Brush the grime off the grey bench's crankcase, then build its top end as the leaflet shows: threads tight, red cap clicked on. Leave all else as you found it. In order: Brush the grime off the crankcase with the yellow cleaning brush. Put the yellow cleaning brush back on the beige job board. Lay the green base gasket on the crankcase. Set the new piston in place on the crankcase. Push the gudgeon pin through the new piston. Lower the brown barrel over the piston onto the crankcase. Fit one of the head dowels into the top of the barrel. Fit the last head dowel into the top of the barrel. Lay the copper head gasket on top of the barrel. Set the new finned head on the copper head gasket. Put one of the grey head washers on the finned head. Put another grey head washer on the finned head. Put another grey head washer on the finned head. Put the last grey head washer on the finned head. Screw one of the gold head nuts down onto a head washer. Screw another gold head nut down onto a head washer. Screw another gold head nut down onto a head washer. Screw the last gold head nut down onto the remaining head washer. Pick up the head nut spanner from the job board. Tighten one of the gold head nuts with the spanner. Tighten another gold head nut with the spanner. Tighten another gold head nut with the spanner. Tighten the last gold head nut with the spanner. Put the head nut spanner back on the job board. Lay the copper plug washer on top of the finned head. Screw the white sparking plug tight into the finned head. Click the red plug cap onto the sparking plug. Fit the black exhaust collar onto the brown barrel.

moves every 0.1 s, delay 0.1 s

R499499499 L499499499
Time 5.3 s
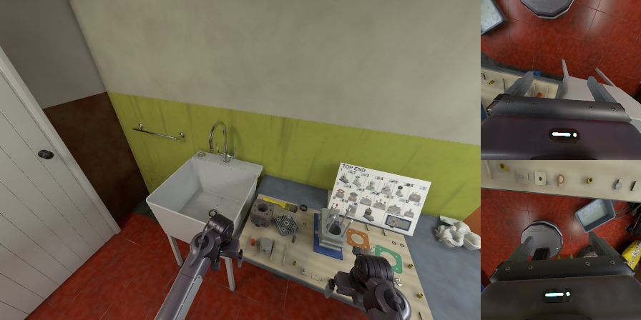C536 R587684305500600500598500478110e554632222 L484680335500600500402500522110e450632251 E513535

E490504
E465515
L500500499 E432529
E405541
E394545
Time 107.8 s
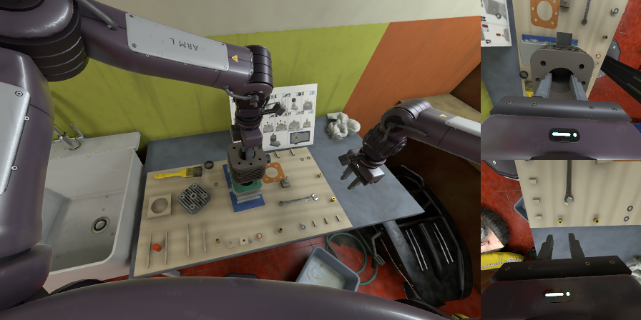C553 R594642333500600500474500597030e621549269 L505613342500600498526498403036e446514303 E503552

L499511500
L499513500
L499514500
hold
hold
hold
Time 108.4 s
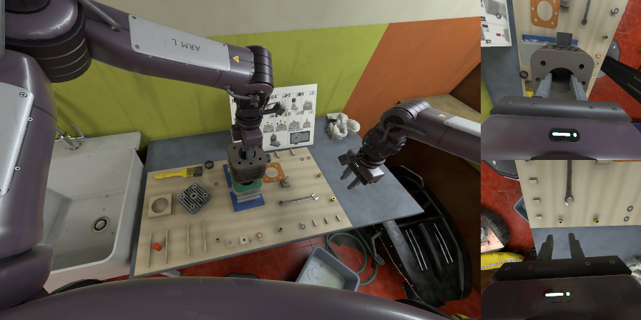C552 R595642334500600500474500597030e621550270 L505613343500600498526498403036e447514304 E503552

hold
L499515500502497500500
L499515500502495500500
L499515499502500500500
L499515499502505500500
L499515499502500500500
L499515499502495500500
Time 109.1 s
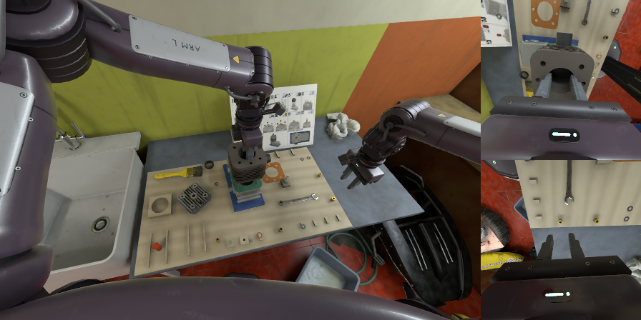C552 R595642334500600500474500597030e621550270 L505613343500600499525499403036e446515304 E503552

L499515499501500500500
L499514499501505501500
R500500500 L499514499501501501500
L499514499501495500500
L499514499501500500500
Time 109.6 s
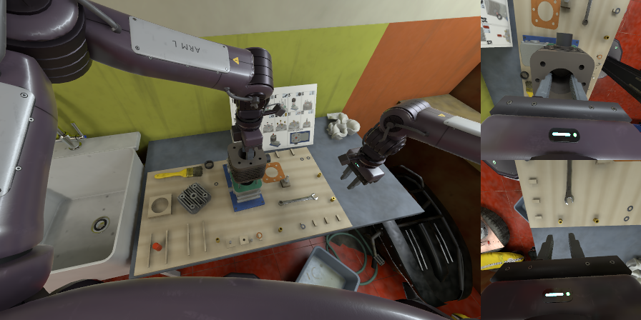C552 R595642334500600500474500597030e621550270 L505614343500600499526499403036e446515304 E503552

L498514499500505500500
L498514499500500500500
L498514499501495500500
L498514499501500500500
L498514499500505501500
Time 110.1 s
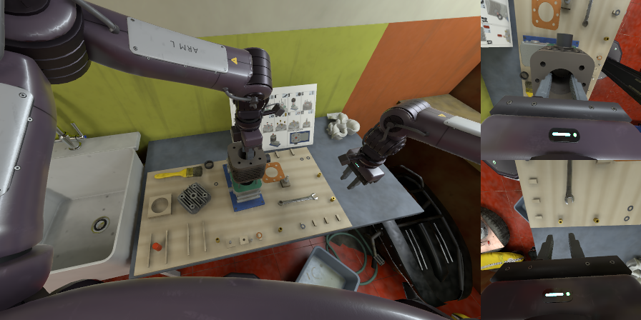C552 R595642334500600500474500597030e621550270 L505614343501600500527499404036e446515305 E503552

L498514499500500501500
L498514499501495500500
L498514499501500500500
L498514499500505501500
L498513499500503501500
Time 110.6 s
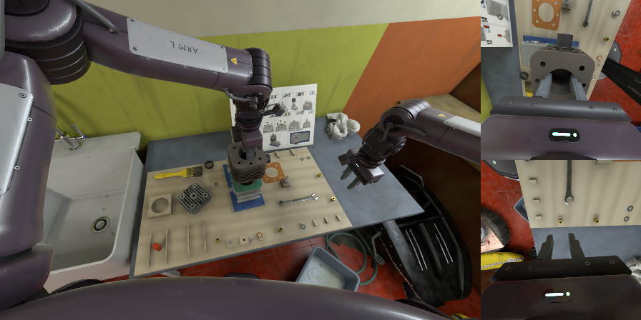C552 R595642334500600500474500597030e621550270 L505614343501600499525499403036e446515304 E503552

L498513499501500500500
hold
hold
hold
hold
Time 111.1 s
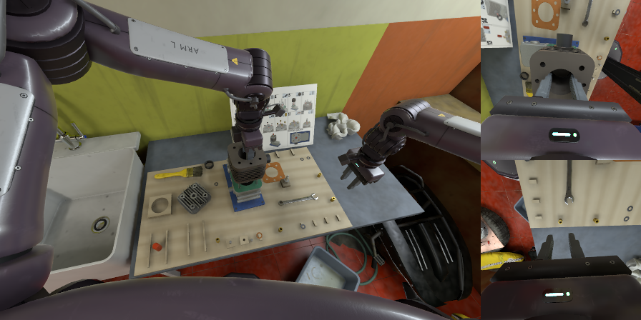C552 R595642334500600500474500597030e621549270 L505614343501600500526499403036e446515305 E503552

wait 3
L497514498
L496515497
L495516497500500501500
L495518497
L495520497
L499500500500500500500
hold
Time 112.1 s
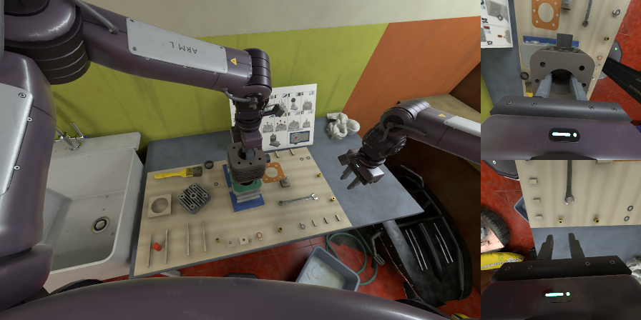C552 R594642334500600500474500597030e621550270 L505614343501600500526499403036e445515305 E503552

hold
hold
hold
hold
hold
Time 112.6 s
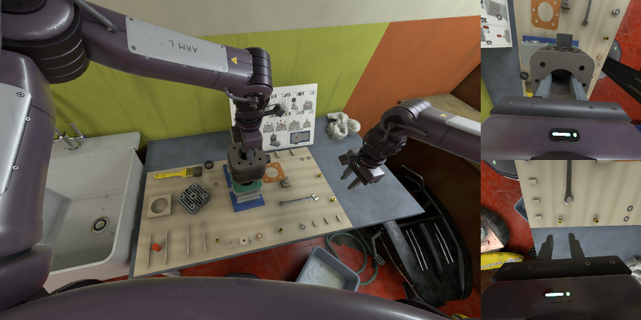C553 R594641333500600500474500597030e621549268 L505614342500600499526499403036e445515303 E503552

hold
L499501500501497500500
L499503500501496500500
L499504500501500500500
L499505500501504500500
L499506500501500500500
L498507500501496500500
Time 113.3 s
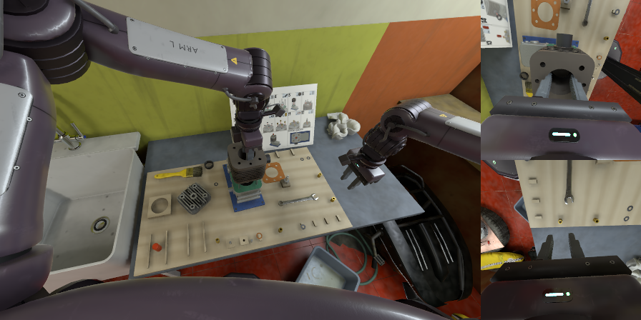C553 R594642333500600500474500597030e621549269 L505614342501600499525499403036e445515304 E503552

L498509500501500500500
L498510500501504500500
L499511500501500500500
L499512500501496500500
L498513500501500500500
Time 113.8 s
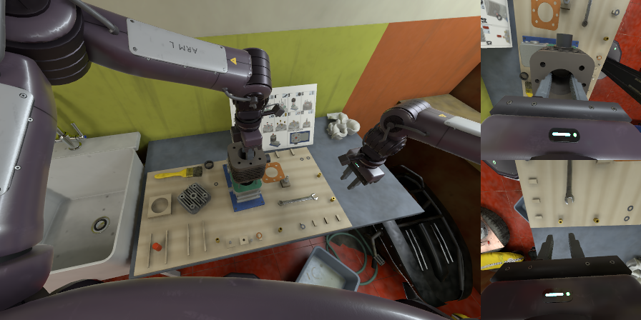C552 R595642334500600500474500597030e621550270 L505614343501600499526499403036e445516305 E503552

L498514500501504501500
L498515500501500501500
L499507501501494500500
L499497500501499499500
L499494501501505499500
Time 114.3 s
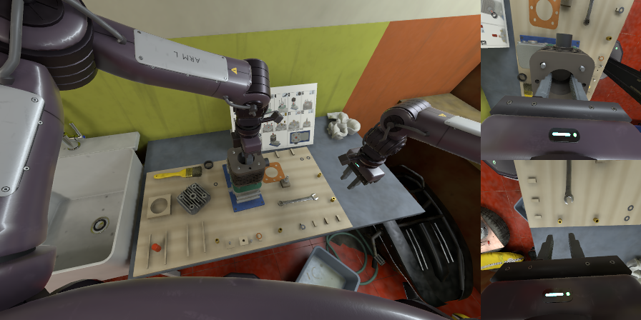C553 R594642333500600499474500597030e621549268 L505620341500600499527499404036e445518304 E503552

L499494500501500500500
L499494501501494500500
L499494501500500499500
L499494501500507499500
L499494500500503500500
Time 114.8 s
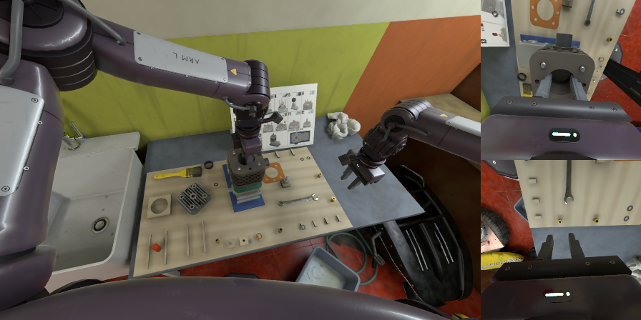C553 R594642333500600500474500597030e621549268 L505620341501600499525499403036e445518305 E503552

L499494501501498500500
hold
hold
hold
hold
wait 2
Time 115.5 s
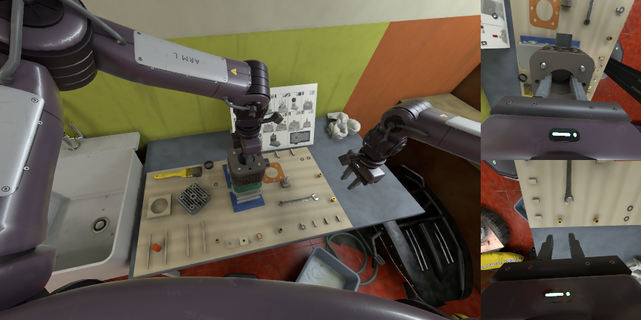C553 R594642333500600500474500597030e621549268 L505620341501600499525499403036e445518305 E503552

L498495500
L498496499
L498501499
L498505499
L498507499
L498508499
L498509499
